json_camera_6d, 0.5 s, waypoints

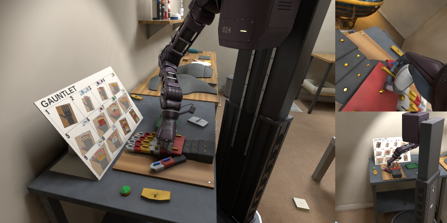R 9 143 651, -1 88 47, -20 46 -87, 5, tips 15 24 90, 16 46 91, 6 38 53, -9 36 47, -18 35 43. Base. Camera 478, 2 -88 -47
{"arm": {"position": [0.009, 0.143, 0.651], "rotation": [0.980, 0.103, -0.167, -0.196, 0.459, -0.867], "gripper": 0.005, "thumb": [0.015, 0.024, 0.090], "index": [0.016, 0.046, 0.091], "middle": [0.006, 0.038, 0.053], "ring": [-0.009, 0.036, 0.047], "little": [-0.018, 0.035, 0.043]}, "base": [0.000, 0.000, 0.000]}

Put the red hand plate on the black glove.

{"arm": {"position": [0.010, 0.112, 0.635], "rotation": [0.981, 0.103, -0.167, -0.196, 0.458, -0.867], "gripper": 0.005, "thumb": [0.015, 0.026, 0.090], "index": [0.015, 0.050, 0.091], "middle": [0.006, 0.037, 0.054], "ring": [-0.009, 0.035, 0.048], "little": [-0.017, 0.034, 0.043]}, "base": [0.000, 0.000, -0.001]}
